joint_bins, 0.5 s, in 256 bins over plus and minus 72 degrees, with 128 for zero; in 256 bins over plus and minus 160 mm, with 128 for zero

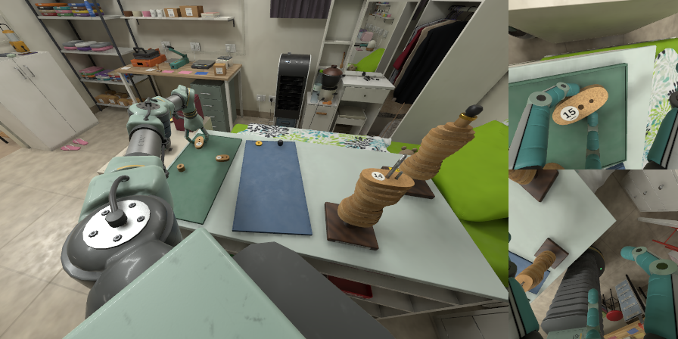R joints 128 28 -117 60 -101 124 -61, 572 -259 349, 0 0 -100, -70 -71 0, 131, tips 0 -112 126, 47 27 146, -47 27 146. L joints 82 70 -97 34 -106 81 -6, 430 776 28, 12 16 -98, 59 78 20, 103, tips 0 112 126, 28 -16 147, -29 -18 147. Torso joints 304. Base. Head 43 45. Camera 85 57 542, 51 48 -71, 68 -73 0

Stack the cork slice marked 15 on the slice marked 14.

128 128 128 128 128 128 128 235 128 128 128 128 128 128 128 128 128 128 128 128 129 128 128 128 155 128 128 128 125 129 128 129 129 128 128 128 128 128 128 128
